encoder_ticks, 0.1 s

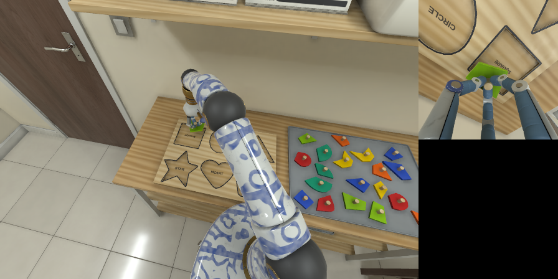R joints -39 60 -9 60 9 61 -68, 561 341 833, 0 0 -100, -14 99 0, 8, tips 0 -12 146, 11 6 146, -10 5 146. Torso joints 513. Base. Camera 11 165 1527, 56 11 -82, 20 -98 0
1605,2729,1940,2733,2154,2741,1270,8,0,-12,146,11,6,146,-10,5,146,513,0,0,2048

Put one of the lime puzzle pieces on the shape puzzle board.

1606,2747,1942,2734,2155,2722,1276,0,0,-6,143,1,1,140,-1,0,140,513,0,0,2048
